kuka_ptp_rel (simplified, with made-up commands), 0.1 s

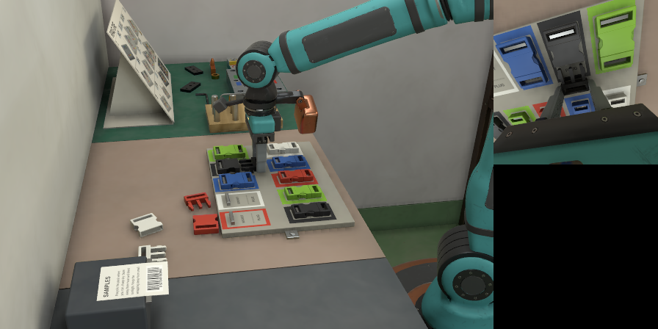R joints 30 -8 123 0 65 155, 478 -238 26, 0 0 -100, -9 -100 0, 46. Camera 756 857 614, -20 -86 -47, -97 23 -1

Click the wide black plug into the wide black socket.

PTP_REL {A1 -0.27, A2 0.54, A3 -0.49, A4 -0.01, A5 -0.04, A6 0.27}
GRIP(31.4)
